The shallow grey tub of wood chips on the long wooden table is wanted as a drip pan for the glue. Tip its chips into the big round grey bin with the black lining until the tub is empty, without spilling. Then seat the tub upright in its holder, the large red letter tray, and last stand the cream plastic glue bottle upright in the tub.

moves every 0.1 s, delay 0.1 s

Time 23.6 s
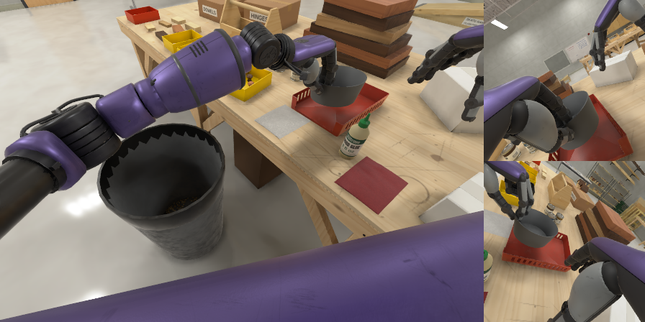C550 R648589391500600500480500598168t526481716i537682718m507683719r478684713l451681680e701501242 L574604426541589522434545441000t526430717i542407719m510406719r482425598l461427589e418570328

L533505519507499504500e547470499
L524503514506499502500e539488496
L515502508505498500500
L508500503504498499500
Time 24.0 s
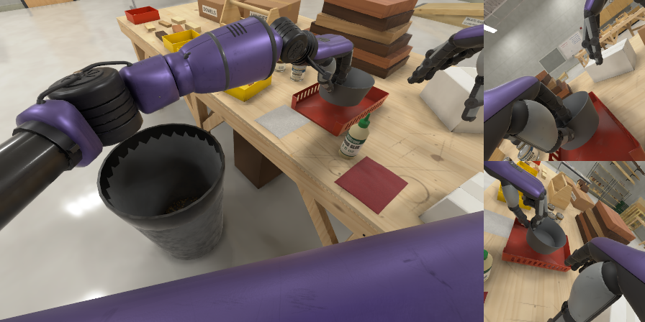C550 R648589391500600500480500598168t526481716i537682718m507683719r478684713l451681680e701501242 L584607433534590526430543443000t526430717i541407719m510406719r482425598l461427589e432559328

hold
hold
hold
hold
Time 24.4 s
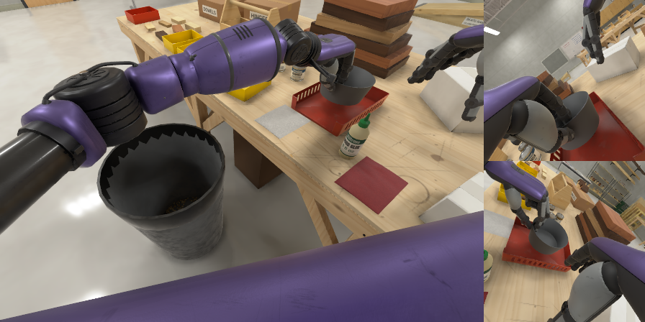C550 R648589391500600500480500598168t526481716i537682718m507683719r478684713l451681680e702502242 L586607435535589528431545443000t526430717i541407719m510406719r482425598l461427589e435559328

L500499497501500499500
L500500497
L500502497
L500506497500500499500
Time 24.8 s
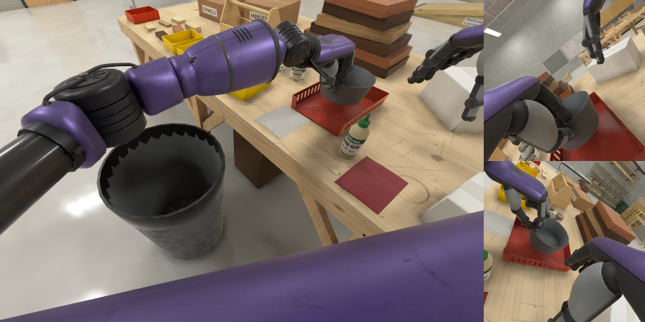C550 R648589391499600500480500598168t526481716i537682718m507683719r478684713l451681680e702502242 L586607435535589529431545444000t526430717i541407719m510406719r482425598l461427589e435560328

L500512496500500498500
L499517496500500498500
L499521496500500498500
L499522496500500498500
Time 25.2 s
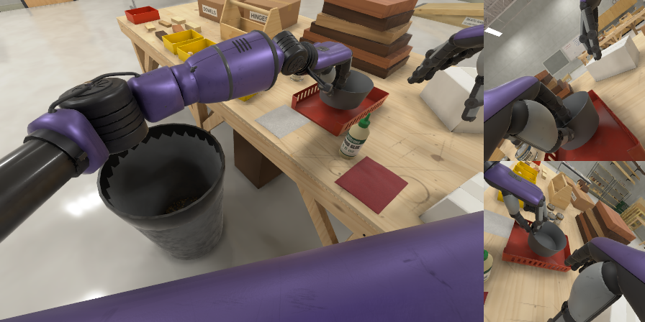C550 R648589391499600500480500598168t526481716i537682718m507683719r478684713l451681680e702502242 L586614434537589528432546443000t526430717i541407719m510406719r482425598l461427589e434565327

L499520496
L499515496500500499500t504473490m500512494
L499509496
L499505495
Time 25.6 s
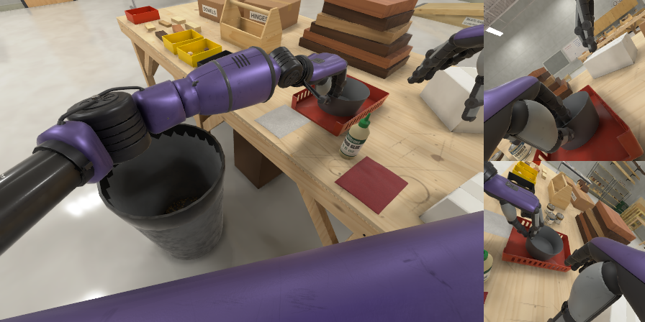C550 R648589391499600500480500598168t526481716i537682718m507683719r478684713l451681680e702502242 L586622434538588528433547443000t526430717i542407719m511406719r482425598l461427589e434571327

L499503496
L500501496
L500500496
L500499496
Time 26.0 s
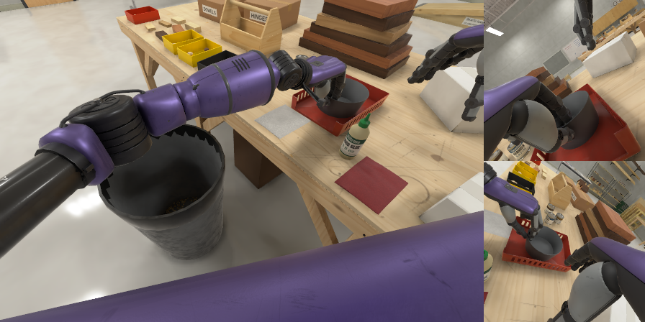C550 R648589391499600500480500598168t526481716i537682718m507683719r478684713l451681680e702502242 L586623434538588528433547443000t526430717i542407719m511406719r482425598l461427589e434572326

hold
hold
R497497498500499500500t500505501i500495501m500494500r500494500l500496502 Lt502483494i498510496m499508496
R494495497500497500500t500511501i500488501m500488500r500488500l500491505 Lt500496499i499502499m500502499
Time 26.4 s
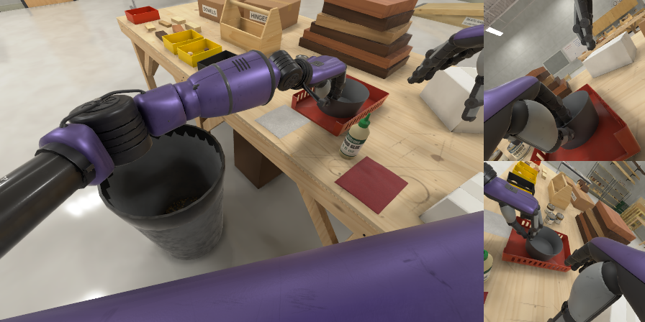C550 R647589391499600500479500598168t526483717i537681719m507682719r478682713l451679681e702502242 L586623434538588528432547443000t526430717i542407719m511406719r482425598l461427589e434572326

R491492497501496500500t500512501i500486501m500488500r500488500l500493504 Lt500501500i500499500m500499500l500500501
R489491497501495500500t500513500i500489500m500488500r500488500l501495503 Lt500502500i500498500m500498500l500500501
R485489496500493500500t500512500i500489500m500488500r500488500l501491504 L499498496t500503500i500497500m500497500l501500500
R482487496500491501500t500512500i500490500m500488500r500488500l500491504 L499496496t500505500i500494500m500494500r500501502l501501501e506498500
